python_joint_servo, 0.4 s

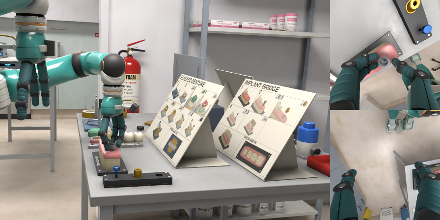R joints 157 83 -80 121 136 -104 -13, 323 -184 256, 0 0 -100, 0 100 0, 126, tips 0 -75 146, 12 74 147, -12 74 147. L joints 123 69 -76 111 -73 92 -47, 467 152 86, 0 0 -100, -45 -89 0, 30, tips 0 24 145, 12 -23 147, -12 -23 146. Torso joints 371. Base. Camera 527 -964 398, 9 98 -18, 100 -8 5
right.servo_j([2.745, 1.448, -1.399, 2.108, 2.382, -1.809, -0.224])
right.gripper.move(0.126)
right.move_thumb(0.000, -0.075, 0.146)
right.move_index(0.012, 0.074, 0.147)
right.move_middle(-0.012, 0.074, 0.147)
left.servo_j([2.155, 1.204, -1.329, 1.937, -1.280, 1.609, -0.819])
left.gripper.move(0.030)
left.move_thumb(0.000, 0.024, 0.145)
left.move_index(0.012, -0.023, 0.147)
left.move_middle(-0.012, -0.023, 0.146)
torso.move(0.371)
base.move(0.000, 0.000, 0.000)

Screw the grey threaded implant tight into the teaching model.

right.servo_j([2.742, 1.448, -1.400, 2.109, 2.381, -1.807, -0.225])
left.servo_j([2.204, 1.211, -1.404, 1.932, -1.263, 1.568, 0.044])
left.move_thumb(0.000, 0.023, 0.145)
left.move_middle(-0.012, -0.024, 0.146)
torso.move(0.372)
